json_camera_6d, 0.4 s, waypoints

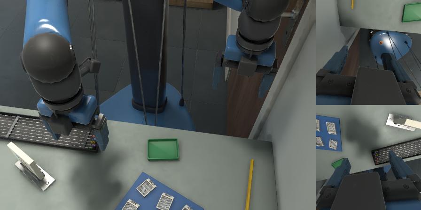R -163 67 621, 0 62 79, -97 -20 16, 94. L 186 -44 680, 0 62 79, -97 -20 16, 94. Camera 1457, 0 -62 -78
{"right": {"position": [-0.163, 0.067, 0.621], "rotation": [-0.255, 0.760, -0.598, -0.967, -0.198, 0.161], "gripper": 0.094}, "left": {"position": [0.186, -0.044, 0.680], "rotation": [-0.255, 0.760, -0.598, -0.967, -0.198, 0.161], "gripper": 0.094}}

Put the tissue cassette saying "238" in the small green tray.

{"right": {"position": [-0.163, 0.068, 0.621], "rotation": [-0.255, 0.760, -0.598, -0.967, -0.198, 0.161], "gripper": 0.094}, "left": {"position": [0.174, -0.034, 0.677], "rotation": [-0.280, 0.754, -0.594, -0.960, -0.217, 0.177], "gripper": 0.054}}
